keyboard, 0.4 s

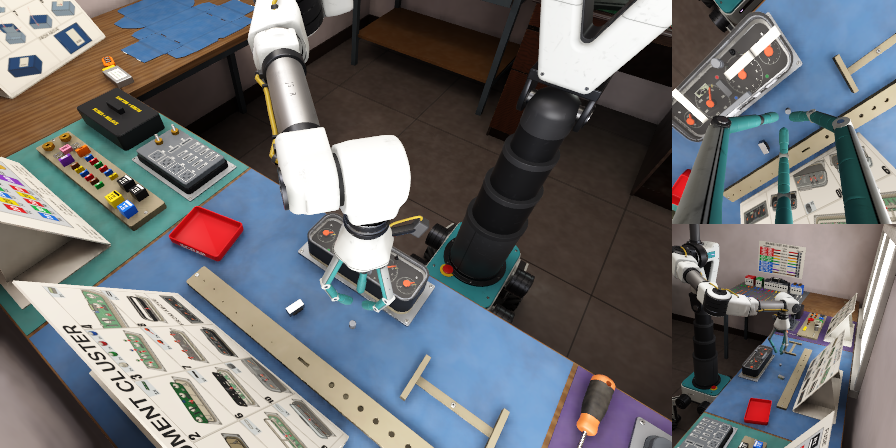R 39 590 305, 0 100 -1, -27 -1 -96, 20, tips 0 -16 199, 14 8 200, -14 8 200. Base. Camera 684, 0 79 62, 100 0 0

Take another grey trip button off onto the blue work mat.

> d37 r18 w72 e13
